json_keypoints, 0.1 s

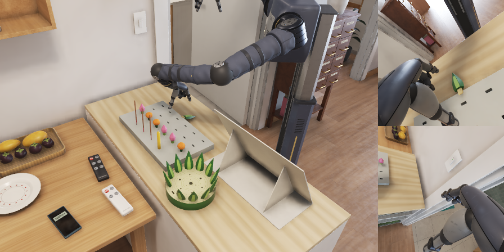R 402 -181 455, 0 0 -100, 100 0 0, 96, tips 15 -12 123, 21 106 124, 4 106 125, -13 107 122, -28 104 102. L 520 178 112, 0 0 -100, 77 64 0, 72, tips 15 12 123, 15 -106 124, 6 -43 74, -10 -41 66, -22 -40 59. Base. Camera 411 1485 959, 4 -80 -60, -100 -6 2
{"right": {"points": [402.2, -180.9, 575.4, 344.2, -180.8, 455.3, 460.2, -180.9, 455.4], "thumb": [14.9, -12.0, 123.1], "index": [21.1, 105.7, 124.2], "middle": [3.9, 106.2, 125.3], "ring": [-12.5, 106.7, 121.6], "little": [-28.2, 104.4, 102.2]}, "left": {"points": [519.4, 178.0, 232.2, 554.9, 207.9, 112.3, 484.2, 149.1, 112.0], "thumb": [15.4, 12.4, 122.9], "index": [15.0, -105.6, 123.7], "middle": [6.1, -43.4, 74.3], "ring": [-9.7, -40.7, 65.9], "little": [-21.6, -39.5, 59.5]}, "base": [0.0, 0.0, 0.000]}

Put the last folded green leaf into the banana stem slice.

{"right": {"points": [402.1, -180.6, 575.3, 344.1, -180.6, 455.3, 460.1, -180.7, 455.3]}, "left": {"points": [519.3, 178.4, 232.5, 554.8, 208.1, 112.6, 484.2, 149.2, 112.4], "thumb": [15.6, 12.2, 123.4], "index": [14.9, -105.6, 123.8], "middle": [6.6, -43.6, 74.8], "ring": [-9.7, -40.7, 65.4], "little": [-21.5, -39.5, 59.5]}}
